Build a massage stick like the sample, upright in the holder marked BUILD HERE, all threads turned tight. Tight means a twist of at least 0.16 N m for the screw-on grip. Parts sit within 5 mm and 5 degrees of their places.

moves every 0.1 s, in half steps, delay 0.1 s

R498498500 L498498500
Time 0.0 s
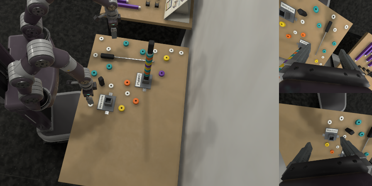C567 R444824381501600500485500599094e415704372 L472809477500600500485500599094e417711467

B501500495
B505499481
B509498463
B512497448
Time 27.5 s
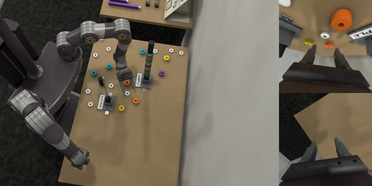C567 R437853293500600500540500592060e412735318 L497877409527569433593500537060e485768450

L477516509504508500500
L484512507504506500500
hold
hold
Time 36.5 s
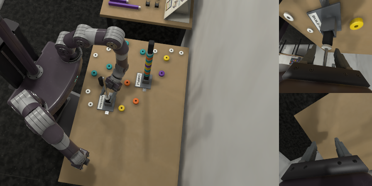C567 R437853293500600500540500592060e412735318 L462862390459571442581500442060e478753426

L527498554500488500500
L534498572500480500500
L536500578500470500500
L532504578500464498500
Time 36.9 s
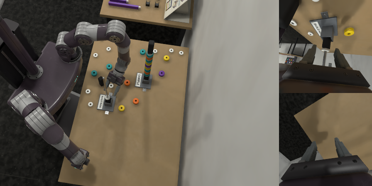C567 R437853293500600500540500592060e412735318 L467862399463571440585500448060e480753438

L526506574500464498500
L522506569502462500500
L520506567502462500500
L520506569500462500500
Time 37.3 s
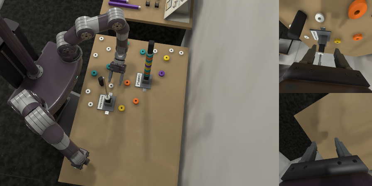C567 R437853293500600500540500592060e412735318 L474863417483571431597500476060e478754457

L520506571500462500500
L520506573502462500500
L520508575502464500500
L518510577500464500500
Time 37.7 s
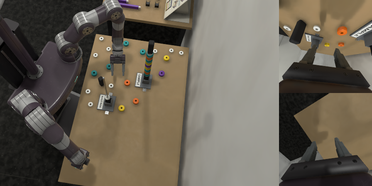C567 R437853293500600500540500592060e412735318 L479864431501570429600500501060e473755473

L518510579500462500500
L517510583502462500500
L515510585502462500500
L513510587502462500500
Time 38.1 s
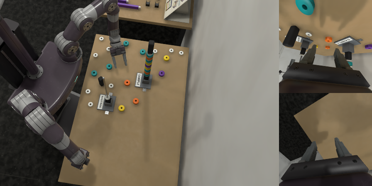C567 R437853293500600500540500592060e412735318 L483867451523570433595500532060e465758486

L513510587500462500500
L513510587500462500500
L509512587502462500500
L509512585502462500500
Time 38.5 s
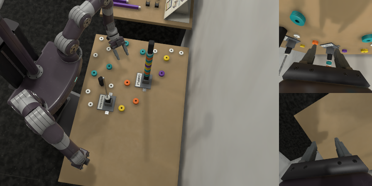C567 R437853293500600500540500592060e412735317 L487870470541570442582500558060e456761497

L507512583502462500500
L505512582502462500500
L504512580500462500500
L502512578500462500500
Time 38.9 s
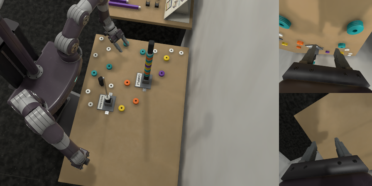C567 R437853294500600500540500592060e412735317 L488872486554571454565500576060e449764504

L500516572502466500500
L501520562502470500500
L501520546502478500500
L501520526502486500500
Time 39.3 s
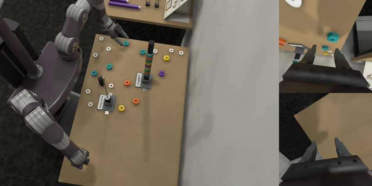C567 R437853294500600499540500592060e412735317 L489876505565571471540500592060e444768508

L499512512
L498502502500498500500
hold
hold
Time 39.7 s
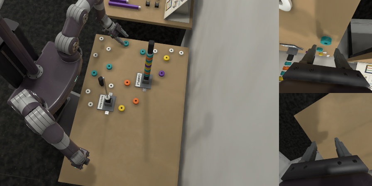C567 R437853294500600499540500592060e412735318 L489879508566571476534500594060e443771510

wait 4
L498498498
hold
L500498498
hold
hold
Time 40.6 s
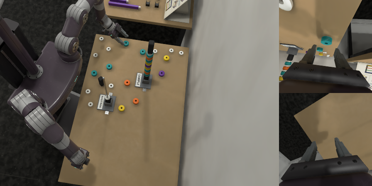C567 R437853294500600499540500592060e412735318 L489879508566571476534500594060e443771509

L500502498
L504508496
L510520493
L512528493
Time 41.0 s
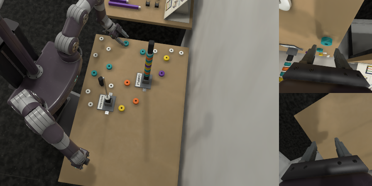C567 R437853294500600499540500592060e412735318 L490881508566571476534500594060e444772509

L510528495
L506524496
L500516498
L498508498
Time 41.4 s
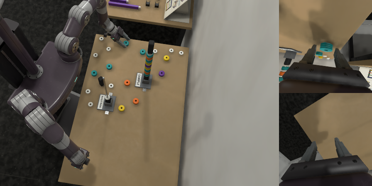C567 R437853294500600499540500592060e412735318 L492887507566571476534500594060e447778509

hold
hold
hold
L498498500500500500468
hold
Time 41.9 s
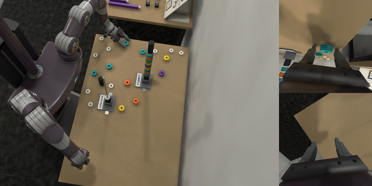C567 R437853294500600499540500592060e412735318 L492888507566571476534500594060e447780509

hold
hold
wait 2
L498482496
L498464492500504500500
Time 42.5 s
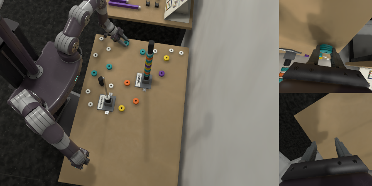C567 R437853294500600499540500592060e412735318 L492888507566571476534500594037e447780509

L497446476500512500500
L494430460500518498500
L493422442498526498500
L492418429498534500500
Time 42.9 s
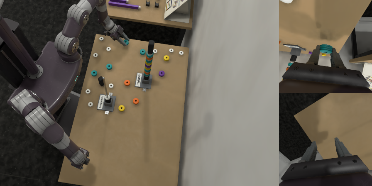C567 R437853294500600499540500592060e412735318 L491877502565571472541499591037e447769507

L490418423498536500500
L488422419498538500500
L486424419498540498500
L486424423496538498500
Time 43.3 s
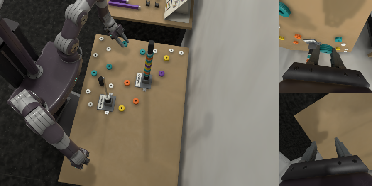C567 R437853294500600499540500592060e412735318 L490860486555571456562500578037e448752498

L482422425496538500500
L478422425498538500500
L476422427498538500500
L474420430498538502500
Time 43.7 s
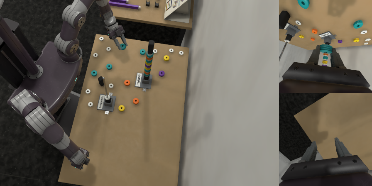C567 R437853294500600499540500592060e412735318 L486844470542571443581500558037e448738486

L472420432498540502500
L470420432498540500500
L470420434498538500500
L470422434500538502500
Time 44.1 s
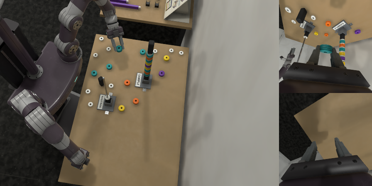C567 R437853293500600499540500592060e412735318 L481827455523571433594500533037e443725472

L470426430500538502500
L472430428498538500500
L476434427496538500500
L478438427498538500500
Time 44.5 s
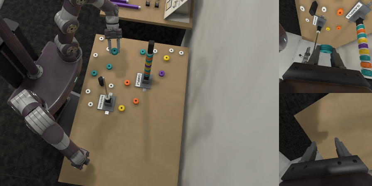C567 R437853293500600499540500592060e412735318 L475811440504572430600501506037e436717457

L480442423498538500500
L482444421496536500500
L485448417496536500500
L485452415498538500500
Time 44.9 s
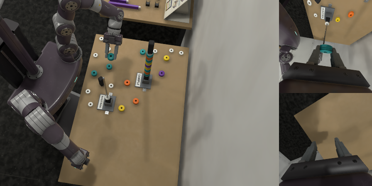C567 R437853293500600499540500592060e412735318 L471799423485572432598501479037e430713447

L483454413498538500500
L481458411496534500500
L477466413496530500500
L474476422498524500500
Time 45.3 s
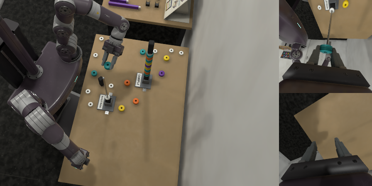C567 R437853293500600499540500592060e412735318 L467790404467571438588500453037e428713441

L477486443498514500500
L482494463
L489498483498502500500
hold
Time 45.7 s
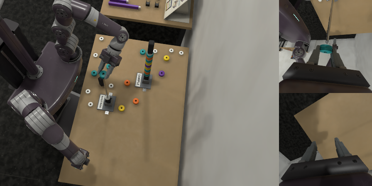C567 R437853293500600500540500592060e412735318 L463787390460571442582500443037e428712438

L498498500
hold
hold
hold
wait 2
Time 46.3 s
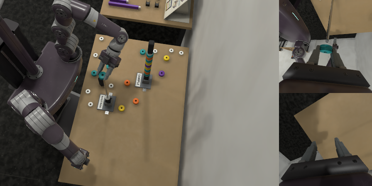C567 R437853293500600500540500592060e412735318 L462787390459571442582500442037e428712438

L500500504
L498500506
hold
L498498502
hold
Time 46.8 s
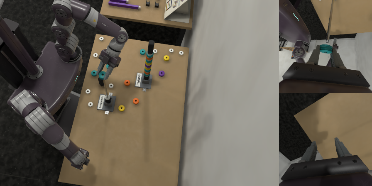C567 R437853293500600500540500592060e412735318 L462787390459571442582500442037e428712438

L500500500
L500506502
L498514502
L498514502
L498512502
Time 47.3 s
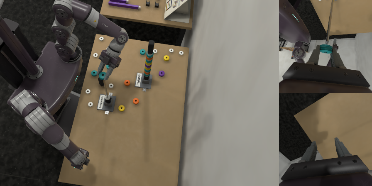C567 R437853293500600500540500592060e412735318 L462788390459571442582500442037e429713437

L498512502
L498510502
hold
hold
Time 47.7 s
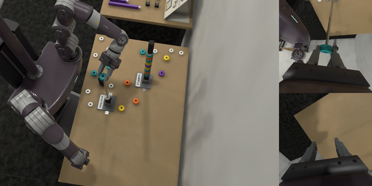C567 R437853293500600500540500592060e412735318 L462791390459571442582500442037e430713437

hold
R504506500498496498500 L498516502
R512514501496490496500 L498536502
R526524503490484493500 L500560500
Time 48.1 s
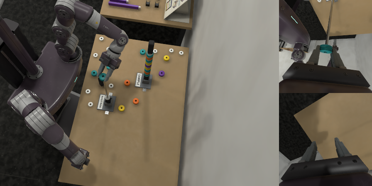C567 R437854293501600499539501592060e412736317 L462793390459571442582500442037e431713437

R536534508486478491500 L500580502
R545540515487472489500 L498596502
R549540521489470487500 L498604502
R553538527489468485500 L496608504
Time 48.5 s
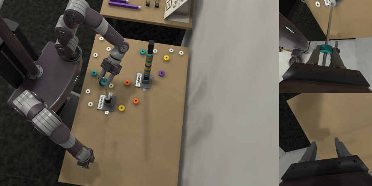C567 R445861295507599492524506597060e418741318 L462810390459570442582500442037e442718434

R556536533491468483500e548528505 L496608504e545528490
R560532541493468484500e556524503 L498608502
R561530553497468482500 L500608502
R567524562501468482500 L500606502
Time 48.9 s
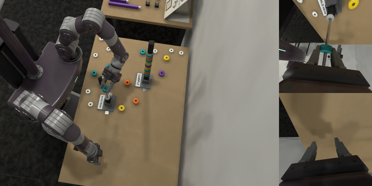C567 R458869301520597488501512599060e428747320 L462834390459571442581500442037e459730430

R564520570505468484500 L498600502
R562516578507466484500 L498578502
R562514583509466484500 L498556502
R559510589511468487500 L498532502
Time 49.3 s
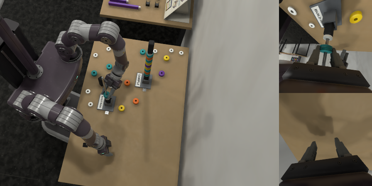C567 R472875316533594497478511597060e437753325 L462855390459570442581500442037e472747427

R555508591513468489500e515512521 L500512500500500500523e522510495
R553506593515466489500 L500502500500500500500
R553506595515466489500 L500500502
R553504595515468489500 L505498512
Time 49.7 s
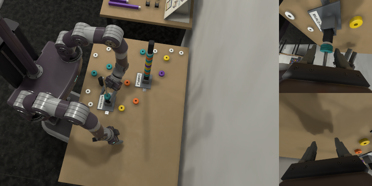C567 R485877335539591514456505590060e442758333 L462860390459571442582500442060e476751427

R551500593515468489500 L515496527500498500500
R549498593515468487500 L525498549500492500500
R547496593515468487500 L532502570500486500500
R545492593515468487500 L530508582500476500500
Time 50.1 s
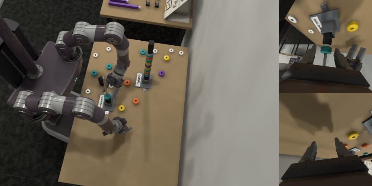C567 R496878356541585533436501577060e448764341 L466860396461571441583500445060e478751433

R541492592515468487500 L525512588500468498500
R533492592515468489500 L515516589502466498500
R527492590515468489500 L507516589502464498500
R519496585515470491500 L497516588502464498500
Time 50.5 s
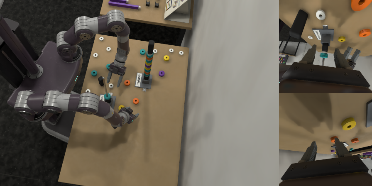C567 R504877374538579549421500562060e451771349 L471862413473571435592499461060e478753453

R512500577512472493500 L491516590502464498500
R505506554508478494500 L485518589502464498500
R500510534504486496500 L481516591504464496500
R499506516502494498500 L479516593504464496500
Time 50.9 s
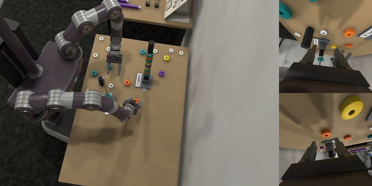C567 R508877391530572563410500543060e453778355 L471866433492571430599498487060e471756475

L477516595502464498500
L475516597502464498500
L477516597502464500500
L477516599502464500500
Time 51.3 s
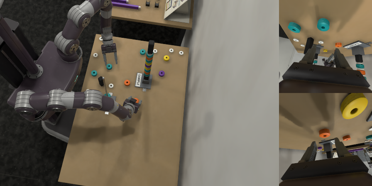C567 R508879395528571565408500539060e453780356 L467869454513572432599496515060e456760495

L477516599500464502500
L477514599498464502500
L479514599498466502500
L481518593498468504500
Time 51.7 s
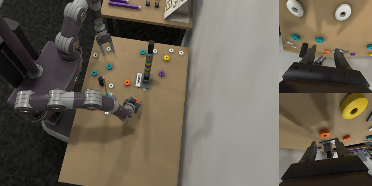C567 R508879394528571565408500539060e453780355 L461873478533571438590497544060e439764508

L484520579498472504500
L487518555498480502500
L492516532500488502500
L497510512500494500500
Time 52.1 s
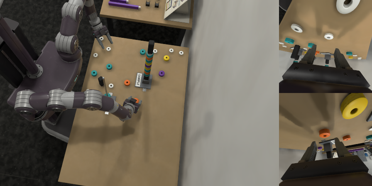C567 R508879394528571565408500539060e453780355 L458878495544571444579500561060e429769514

hold
L498500500
hold
hold
hold
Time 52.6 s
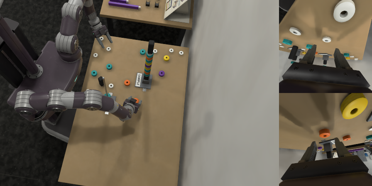C567 R508879394528571565408500539060e453780355 L458879497545571445577500563060e428771515

hold
hold
L498496496
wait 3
L502504496
